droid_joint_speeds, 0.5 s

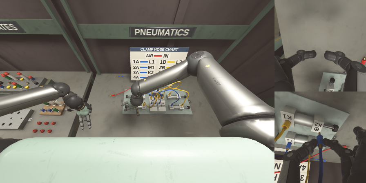R joints 83 7 -120 105 -55 -33 72, 440 34 132, 31 13 -94, -38 93 0, 8, tips 0 -14 144, 23 78 145, 0 12 146, -23 86 142. L joints 61 72 -92 118 -68 -21 -45, 355 362 131, -1 1 -100, 100 5 -1, 15, tips 0 17 129, 23 -103 129, 0 -16 130, -23 -98 134. Torso joints 924. Base. Head 0 57. Camera 125 2 817, 54 0 -84, 0 -100 0

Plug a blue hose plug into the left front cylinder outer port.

[-0.07, -0.01, -0.07, -0.19, 0.16, 0.03, -0.19, 1.00, 0.000, 0.000, 0.000, 0.000, 0.000, 0.000, 0.000, 0.000, 0.000, 0.000, 0.000, 0.000, 0.00, 0.01, 0.00, 0.01, 0.00, 0.00, 0.00, 0.88, 0.000, 0.000, 0.000, 0.000, 0.000, 0.000, 0.000, 0.000, 0.000, 0.000, 0.000, 0.000, 0.000, 0.000, 0.000, 0.000, 0.00, 0.00]
